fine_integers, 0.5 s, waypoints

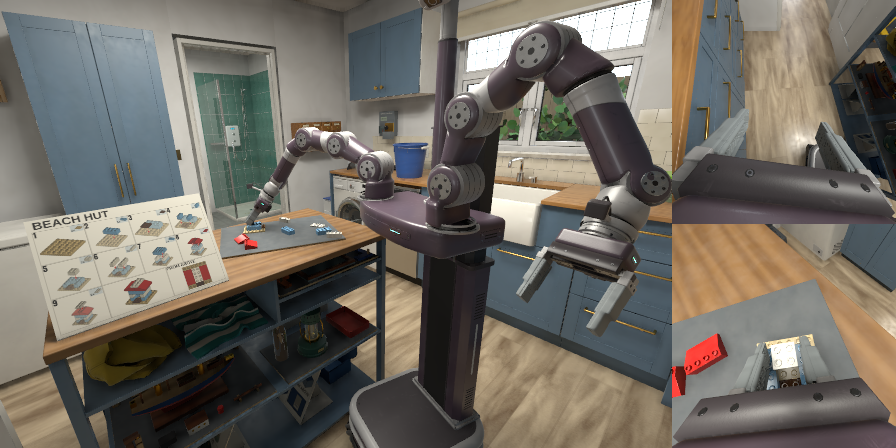R 450 -660 56, 63 -14 -76, -22 -98 0, 43. L 156 514 183, 67 3 -74, 1 -100 -3, 94. Base. Camera 623 759 464, -37 -88 -31, -91 40 -4
44998,-66034,5641,28640,-3140,10507,4330,15622,51359,18298,-29018,68,-11127,9400,0,0,0

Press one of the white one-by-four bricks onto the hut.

44743,-65374,8141,28795,-3155,10216,4730,15545,51465,18284,-29048,108,-11144,9400,-20,14,1
